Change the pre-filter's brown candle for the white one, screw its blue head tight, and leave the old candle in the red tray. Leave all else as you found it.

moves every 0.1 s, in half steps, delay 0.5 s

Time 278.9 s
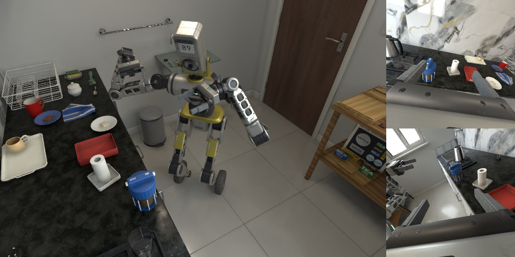C540 R418642514527534410404512475110e373688574 L484632449412518457456502590110e569683457

hold
R500496500 L500496500
R500486500e500486500 L500486500e500486500
R500472500e501472497 L500472500e500472500
R500458500e500458500 L500458500e500458500
R500450500e498448505 L500450500e497450499
R500450500e498448505 L500450500e497450497
R500456500e499454503 L501456502e497456499
R500462500e500462500 L500462500e500462500
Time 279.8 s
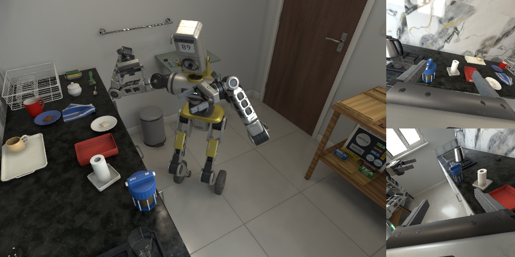C540 R418639514527534410404513475110e373685575 L484629449412518457456502590110e569679457

R500462500e500464500 L500462500e500462500
R500464500e501466497 L500464500e501464502
R500460500e501462497 L500460500e501460502
R500456500e500456500 L500456500e500456500
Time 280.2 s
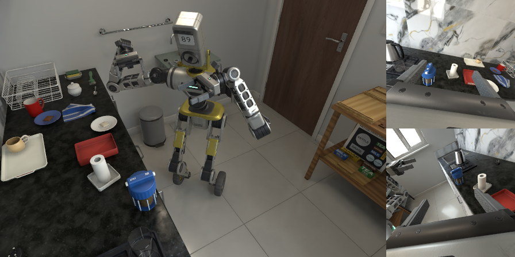C540 R418629514527534410404512475110e372674576 L484619449412518457456502590110e568669456

R500458500e500456500 L500458500e500456500
R500460500e500460500 L500462500e500460500
R500462500e501464497 L500462500e501462502
R500470500e504472492 L500470500e503468503
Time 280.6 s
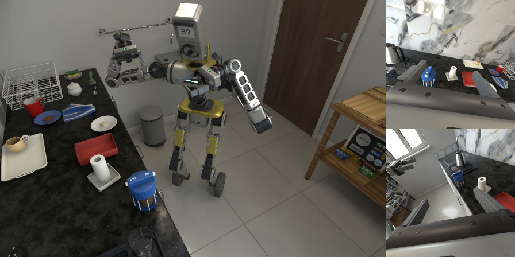C540 R418620514527534410404513475110e372666575 L484610449412518457456502590110e568661456

R500484500e504486492 L500482500e503482503
Le503494501
hold
R500498500
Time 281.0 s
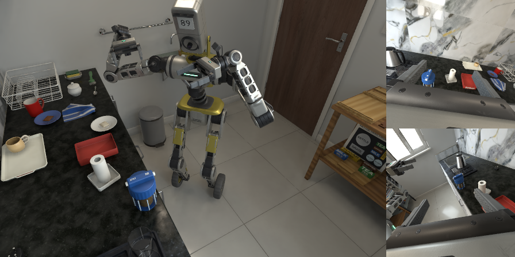C540 R418610514527534410404512475110e372657575 L484600449412518457456502590110e568652456

hold
hold
B500500502
B500500508
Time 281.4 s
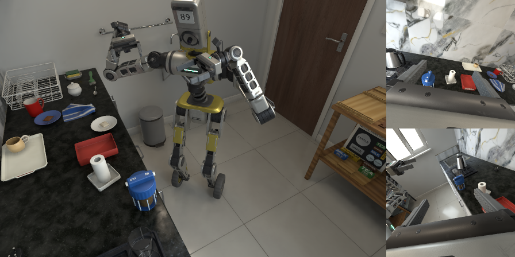C540 R418609514527534410404513475110e373656574 L484599449412518457456502590110e569650457

L500500500 B501500517
B502500526
B503500535
R501500498 L502500499 B503500543
B503500550
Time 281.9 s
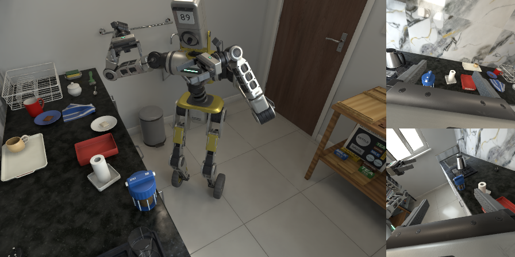C540 R418609513528534410404513475110e373655573 L485599448412518456456502590110e570650457

B503500557
B504500563
B504501569
B504501574
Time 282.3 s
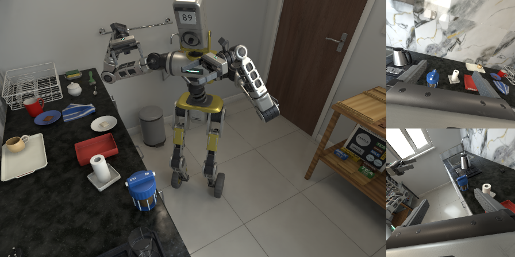C540 R422609506535534413407513467110e371655560 L493599447416518449449502586110e579650464

L502500500 B505500578
B505500580
B505500582
B505501583
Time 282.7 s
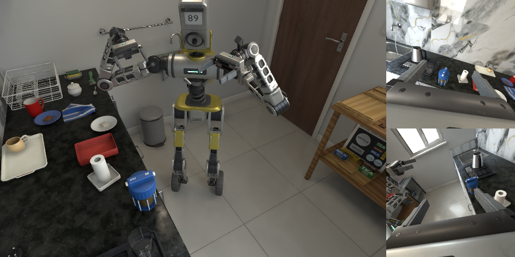C540 R432609492550534420414513451110e373655534 L513599446426518435434502575110e595650478

B505501583
B505500581
R500500500 B505500579
B505500576
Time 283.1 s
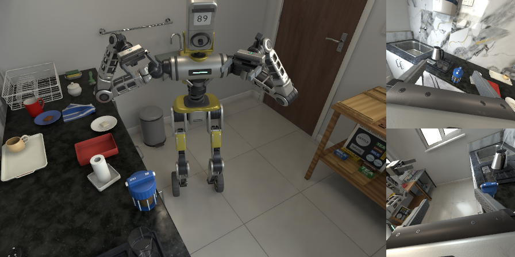C540 R448609475567534434428513432110e381655503 L538599450443518420419502558110e610650501

B504500572
B504500567
B504501561
B504501555
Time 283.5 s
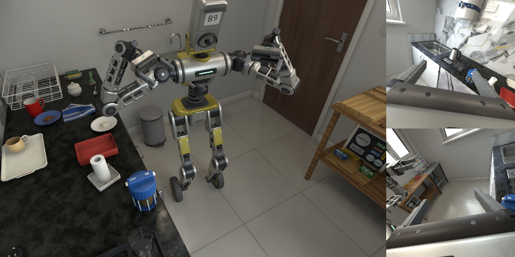C540 R470609463581534453446513416110e398655473 L563599460465518408407502536110e620650528

B503500548
B502500540
R497500500 B502500531
L499500499 B501500522
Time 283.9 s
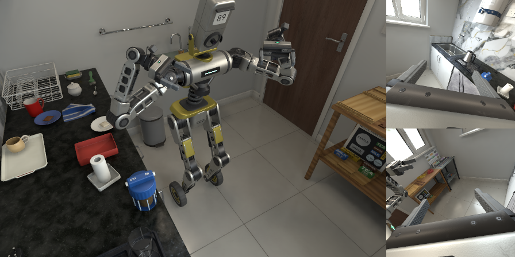C540 R492609457590534473467513406110e416655453 L583599475487518403401502514110e623650551

B501500514
R497500500
B505500496
B513500486
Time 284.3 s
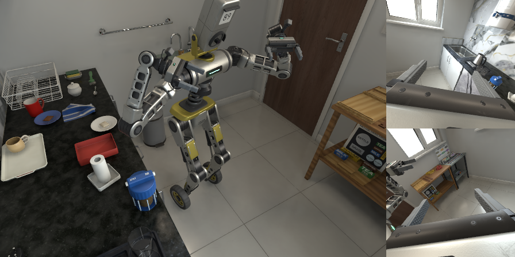C540 R503609455593534484478513403110e430655442 L591599485498518402400502502110e623650565

R500500497 B522499478
L503502494 B530499470
B538499463
L500500497 B546498455
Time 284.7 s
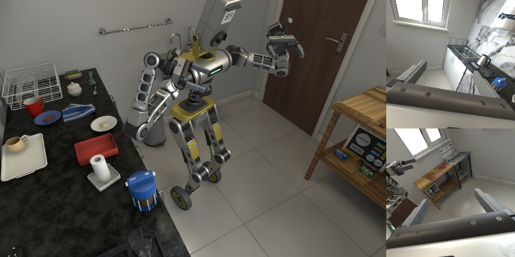C540 R506609455593534487481512403110e433655440 L594599487501518402400502499110e623650567

B552497449
R500502497 B557497443
L497500498 B562497439
B566496435
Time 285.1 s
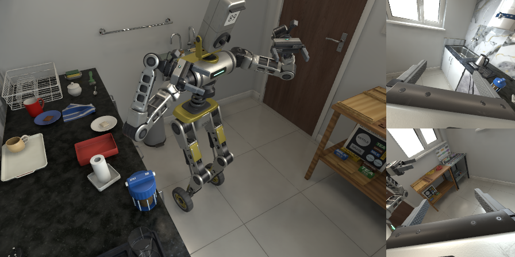C540 R506609448592534480474512404110e432655437 L596599473494518402400502506110e632650547

R499500497 B569496432
B570495430
B571495429
B570495430
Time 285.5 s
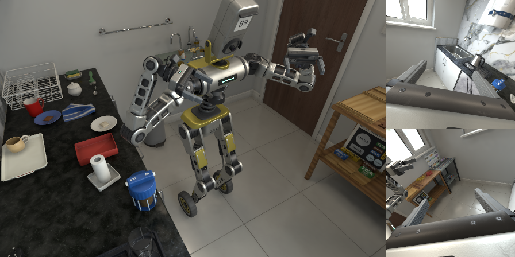C540 R505609429587534463457512410110e430655432 L598599437477518404403502524110e646650507

B569496431
B566496434
B563496438
B558497442
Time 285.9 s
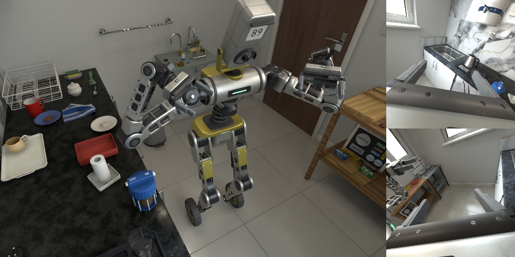C540 R500609410579534448442512420110e427655426 L593599401460518410409502541110e653649455

B553498447
B546498454
B539498461
R500500502 B532499469
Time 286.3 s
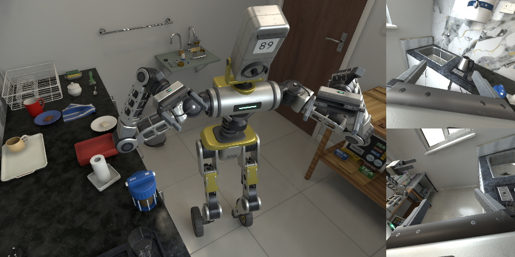C540 R490609388565534432425512435110e422655421 L578599359441518422421502561110e650649404

L502498504 B524500477
R502500500 B515500485
B506500493
B501500495
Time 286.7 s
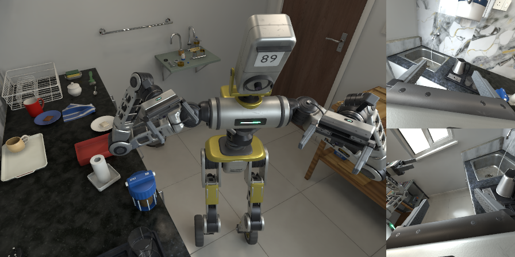C540 R481609377556534424418513445110e419655418 L565599337431518430429502570110e642649369

L502500502 B499500490
R502500500 B500500481
R500500500 B500500472
L498500500 B500500463
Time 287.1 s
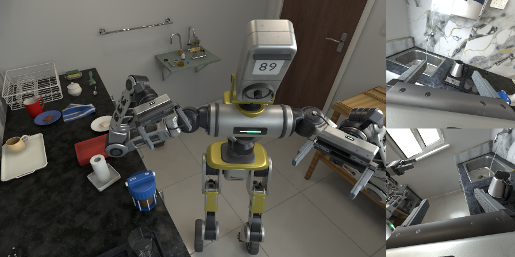C540 R477609371551534421414513450110e417655417 L558599326427518435434502575110e638649357

L498500500 B500500456
B501500449
R498500500 B501500442
L498500500 B500500436
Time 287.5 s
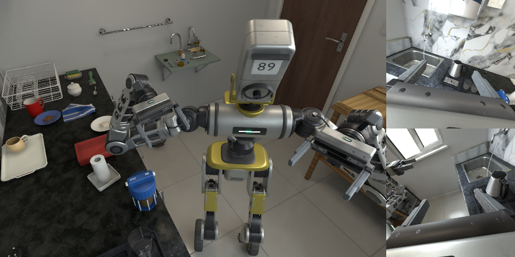C540 R474609376547534418412513455110e417655424 L553599326423518438438502578110e634650353

B500500431
B500500427
B500500423
B500500420
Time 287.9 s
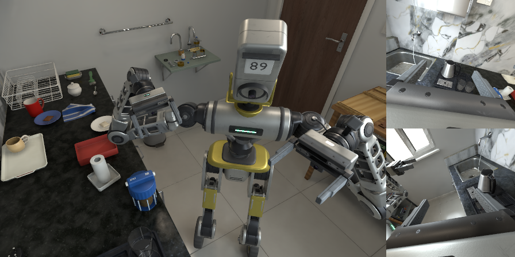C540 R467609385536534413407512466110e416655443 L539599326416518448448502585110e620650340

B500500418
B500500417
L500500500 B500500416
B500500417
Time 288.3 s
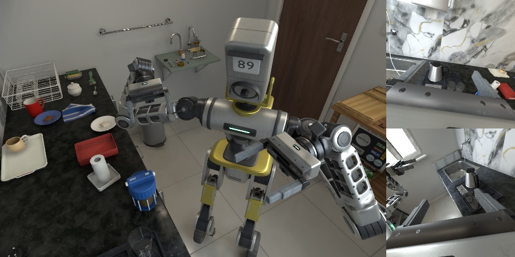C540 R458609402517534408402513486110e421655471 L516599330407518467467502594110e598649326

B500500419
B500500421
B500500424
B500500429
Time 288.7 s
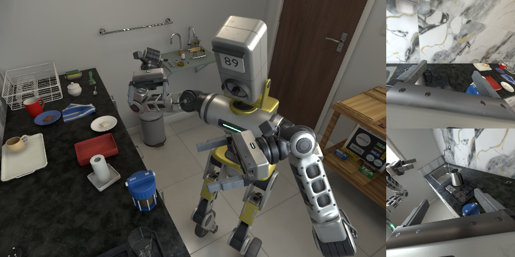C540 R452609425494534406401513511110e434655500 L491599340402518491491502600110e569649316

B500500434
B500500439
B500500445
B500500453
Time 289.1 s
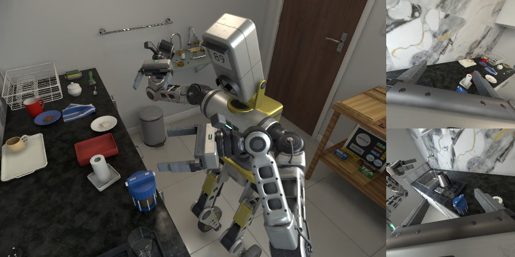C540 R452609447471534410407513534110e452655525 L469599356403518515515502599110e540649314

L501500498 B500500460
B500500468
L501500498 B500500476
B500500484
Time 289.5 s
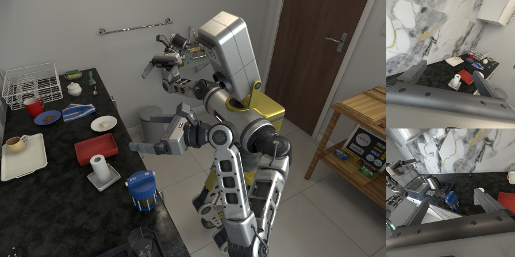C540 R456609465455534418415513552110e470655540 L455599372407518533534502594110e518649317

R499500497 L501500498
L501500498
hold
hold
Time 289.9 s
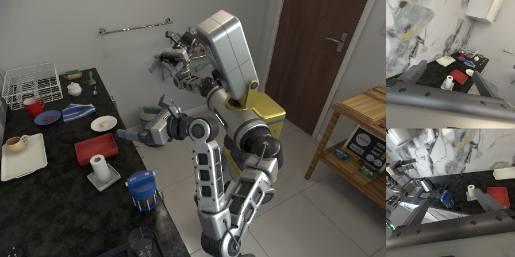C540 R460609475446534423422513561110e481655547 L449599382412518543544502590110e506650320

hold
R477520485512482502500 L493538517461500490460
R455542469522464505500 L486578533423500478460
R445558462524458505500 L484594537408508474462
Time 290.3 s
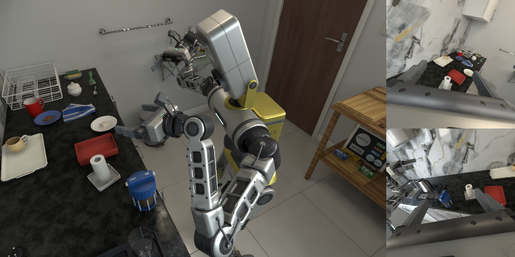C540 R461609476444534424423513562110e482655548 L448599384413518545546502589110e505650320

R448564457521460506500 L488592532409520470500
R456572447517462505500 L490590526414532467500e468440530
R459580442513464504500 L491588522420540467500e474442530
R464586439511468504500 L493582517428546468500e485444521
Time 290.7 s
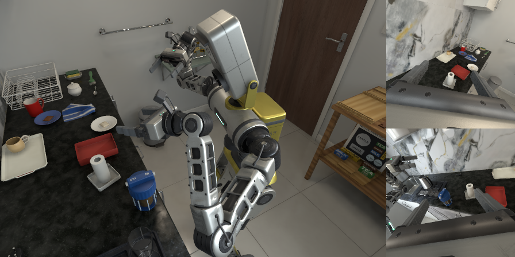C540 R456613473454540421415507553110e482657547 L446607387415536538547522585071e502643321

R471586437507472504500 L494576513439550469500e487452521
R476586434503478503500e484530476 L493568508449554470500e487468521
R481588433500480500500 L494564505457556468500e482488524
R485588433498482499500 L495558503465556470500e485490521
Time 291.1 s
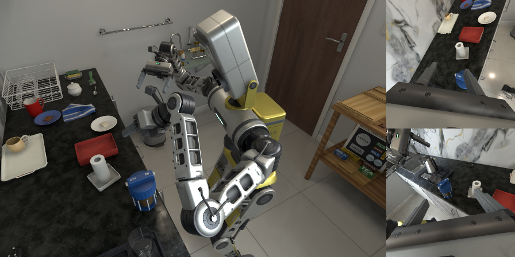C540 R446629462476549416404499527110e481659546 L444627393433572518570554546064e496630327

R488588431496486501500 L496556501470556474500e488490517
R489586432494488500500 L497552497474556475500e486500517
R493586433494490498500 L497548495479556475500e485512516
R496588432492492498500 L495546494484556476500e488514513
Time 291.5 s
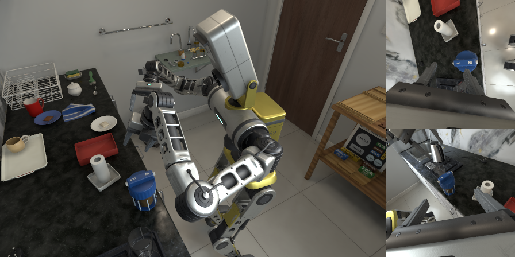C540 R441647448491552415400497509110e477666540 L442642395457590506590543493064e492622332

R498586432490492497500 L496544493488556478500e493500510
R499582435490494497500 L496540493492552479500e496498507
R500576439490494497500 L496534493495548482500
R501568448492496498500 L497530491496542484500
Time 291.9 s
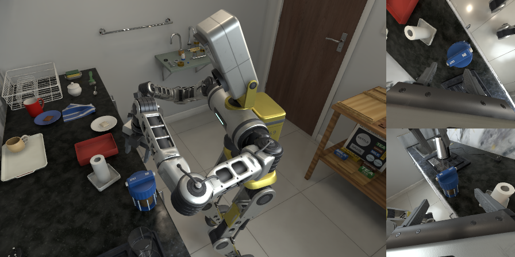C540 R439668432500548412400498498110e476677531 L441655395480598501582518445064e489622335

R501556456492498498500 L499524491497534489500
R502536473 L499516496500522494500
R502518488498500499500 L499508498501512496500
R499506496
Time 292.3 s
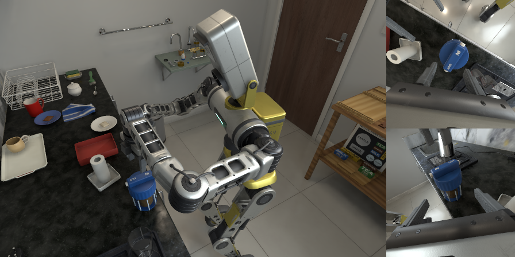C540 R439686418506542409400500493110e479688520 L441663393495600500557503418064e488623338

hold
hold
hold
R505518470496504501500
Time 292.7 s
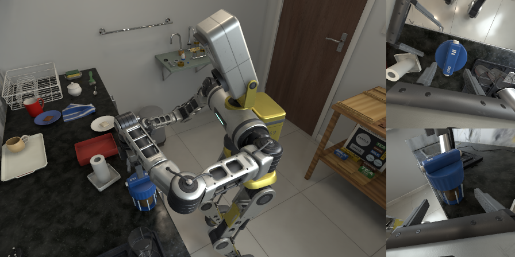C540 R439692413507539408400500492110e481692515 L440666392500600501545501411064e487626338

R509538442494508500500
R513546431494510500500
R510542434492510500500
R508532440492506500500
R504518447492504500500 L500506500500502500500
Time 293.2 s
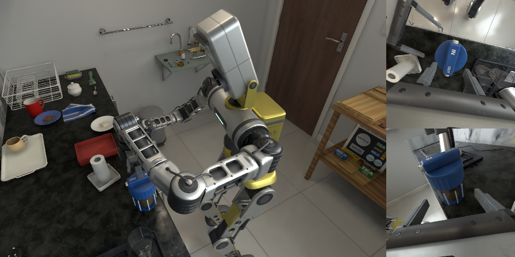C540 R439694411506538408400500494110e481693514 L440666392500600500545500411064e487626338

R500508454490502499500 L504538501500508500500
R500504460489500501500 L508572500498516499500
R499502475 L506574500
R501502490498500499460 L502552501500504500460
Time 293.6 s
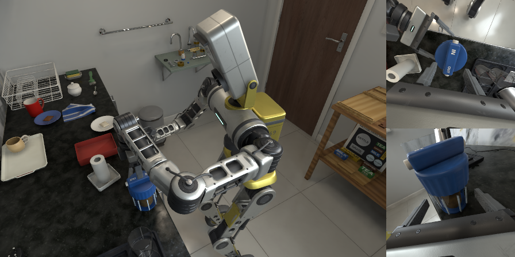C540 R441702398501533406400500499110e485699504 L440666392500600500545500411064e487626338

R501500498498500499460 L500528500502500501460
R500500500500500500460 L500510500500500500460
R500500500500502500490 L501502498500500500467
R500500500500500500490 L501502498500498500500
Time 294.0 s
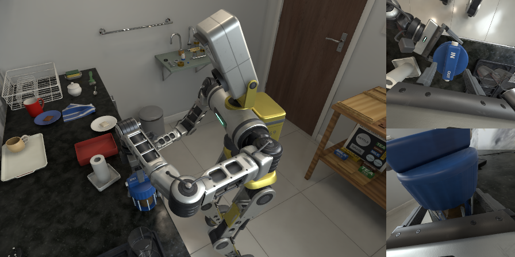C540 R441704388500526404400500500110e486701497 L441676392500600500538499408064e487631337

R498500499500500500490 L499500498500488500500
R498500499500502500500 L499500498500472500500
R498500499500506500500 L501500498500450500500
R498500501500510500500 L501500498500424500500
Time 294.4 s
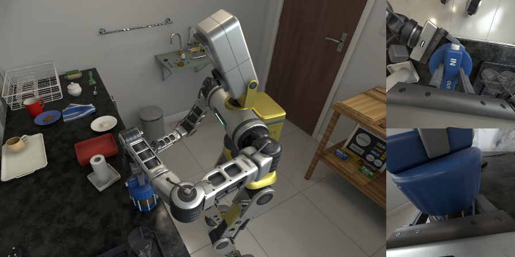C540 R441704388499526403400500501091e486701497 L441681392500600500538500408032e487633337

R498500501500514500500 L501500498500404500500
R496500501500514500500 L498500499500392500500
R496500501500514500500e522510496 L498500499500388500500
R498500501500512500500 L500500500500388500500
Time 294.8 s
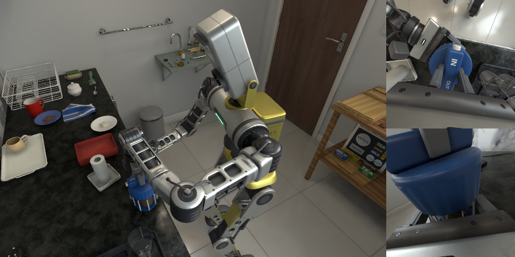C540 R441704388499526403400500501091e486701497 L441681392500600500555500416031e487633337

R498500501500512500500 L500500500500388500500
R498500501500512500500 L500500500500388500500
R498500501500512500500 L498500499500388500500
R498500501500512500500 L500500500500388500500
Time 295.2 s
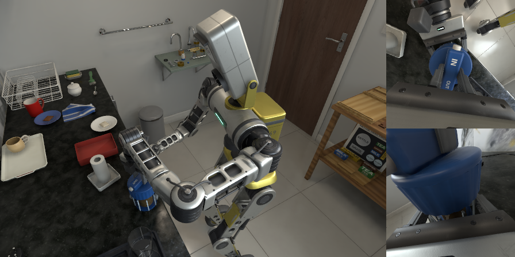C540 R441704387492526404400500508091e489703497 L441680392500600500594500466031e487633337

R498500501500512500500 L500500500500388500500
R498500501500512500500 L500500500500388500500
R498500501500512500500 L500500500500388500500
R498500501500512500500 L500500500500388500500
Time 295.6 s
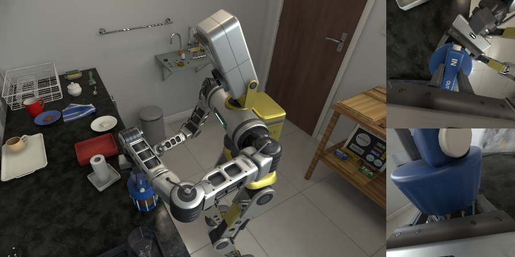C540 R441704387483526405402500518091e493704496 L441680392500600500583500555031e487633337

R498500501500512500500 L500500500500390500500
R498500501500512500500 L498500499500390500500e503492497
R498500501500510500500 L500500500500388500500
R498500501500510500500 L500500500500388500500
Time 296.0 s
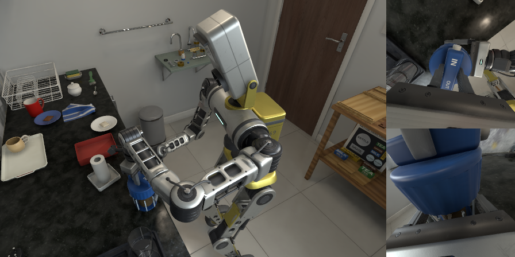C540 R440704388476526406403500525091e498706494 L441680392500600500526500597031e487633337

R498500501500512500500 L500500500500388500500
R498500501500512500500 L501500498500388500500
R499500502500512500500 L501500498500388500500
R498500501500512500500 L498500499500392500500
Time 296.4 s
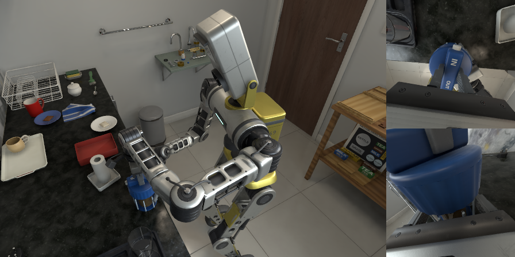C540 R440704388468526409406500533091e503707491 L441680392500600500447500585031e487632337

R498500501500510500500 L498500499498412499500
R498500501500506500500 L498500499498436499500
L500500500500466500500
L501500498500488500500
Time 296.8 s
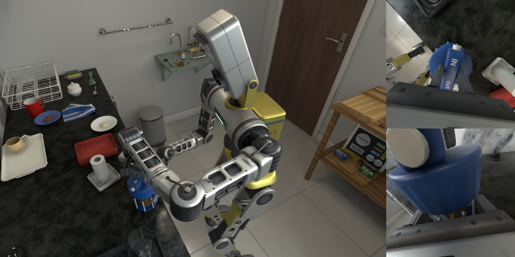C540 R440704388461526412409500540091e509708488 L441680392500600500402500519031e487632337

hold
hold
L500500500500500500533
hold
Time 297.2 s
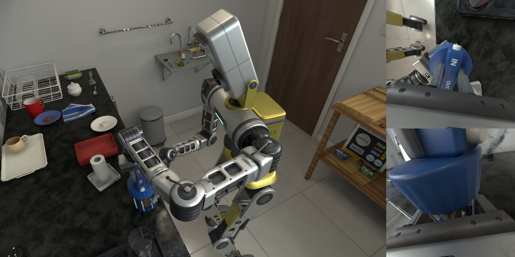C540 R439704388456526414411500546091e512708485 L441680392500600500408500461031e487632337

hold
hold
R502500501500498500500 L500484500498528499500
R502500501500496500500 L500456500498574499500
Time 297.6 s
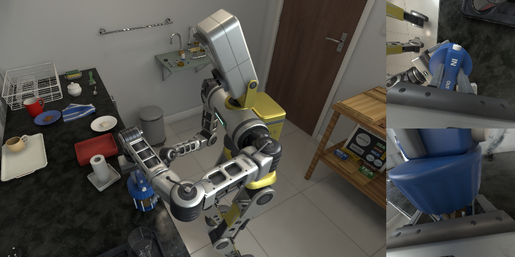C540 R439704388456526414411500546091e512708485 L441680392500600500408500460042e487632337

R502500501500492500500 L499450502500608500500
R502500501500490500500 L500472500500620500500
R501500498500490500500 L500494500500622500500
R501500498500490500500 L500502500500622500500
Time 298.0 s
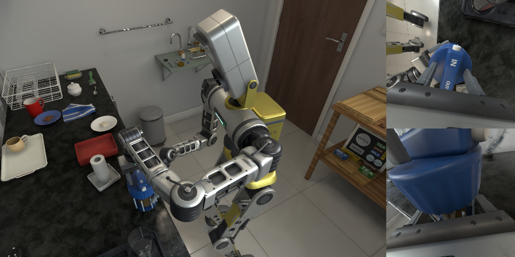C540 R439704388456526414411500545091e512708485 L441677392500600500403500475064e487631337

R502500499500490500500 L500502500500622500500
R502500501500492500500 L500500500500622500500
R500500500500492500500 L500500500500622500500
R500500500500490500500 L500500500500622500500
